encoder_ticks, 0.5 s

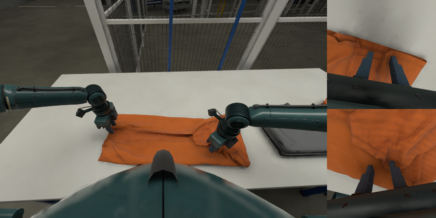R joints 79 57 -107 124 69 -71 -144, 343 -215 844, 1 0 -100, 57 -82 0, 32. L joints 87 48 -115 98 83 -64 -36, 449 246 829, 0 1 -100, 100 3 0, 35. Torso joints 417. Base. Head 0 48. Camera 108 0 1343, 67 0 -74, 0 -100 0
2952,2694,826,3455,2838,1235,413,32,3037,2591,745,3167,2997,1317,1641,35,417,0,0,2048,2047,2595

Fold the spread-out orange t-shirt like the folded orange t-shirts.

3003,2738,860,3495,2901,1186,392,38,3083,2659,758,3270,2997,1266,1673,38,417,0,0,2048,2046,2595
